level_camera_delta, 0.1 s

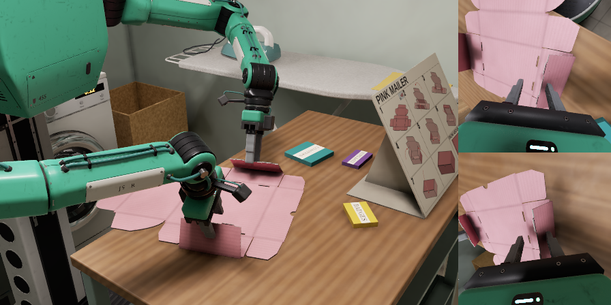R -58 567 834, 13 91 39, -29 41 -86, 48. L 36 567 1115, -13 91 -38, 30 40 86, 48. Base. Camera 633, -2 44 90, 100 5 0

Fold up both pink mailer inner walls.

R475483470496500501500 L499482539505500499500 B500500500
